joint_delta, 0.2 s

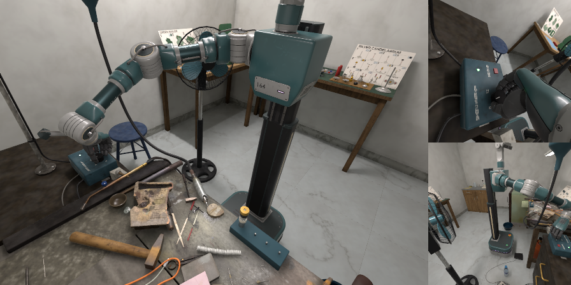R joints 82 36 -113 52 -101 94 -37, 586 -396 835, 0 0 -100, -57 -82 0, 26, tips 16 27 124, 21 69 125, 3 69 125, -12 64 121, -28 67 109. Torso joints 711. Base. Camera 765 334 1371, -62 -53 -58, -68 74 5

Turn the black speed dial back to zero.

R541577454685381399386485t501519494i500489497m500494498r500500500l500500500 B500500500
